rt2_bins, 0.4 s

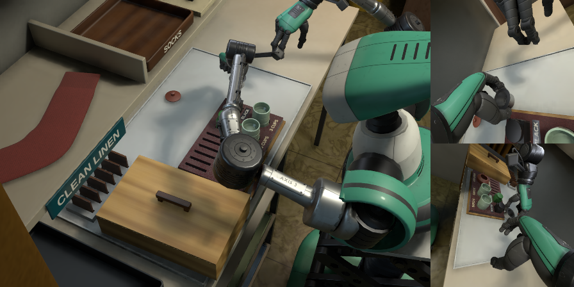R 412 -322 958, 0 0 -100, 58 82 1, 62, tips 15 8 124, 24 85 125, 6 85 125, -10 40 66, -22 39 59. L 531 -193 904, 3 -1 -100, -42 91 -2, 36, tips 15 -21 124, 24 -72 125, 6 -71 125, -10 -41 61, -22 -41 55. Base. Camera 202 840 1866, 24 -61 -76, -93 -36 0

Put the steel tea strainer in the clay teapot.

0 128 128 128 128 128 128 91 128 128 128 128 128 128 128 128 128 128 128 128 128 128 128 106 195 140 129 121 128 166 128 129 128 128 128 128 128 127 129 128 128 130 128 129 128 128 128 128
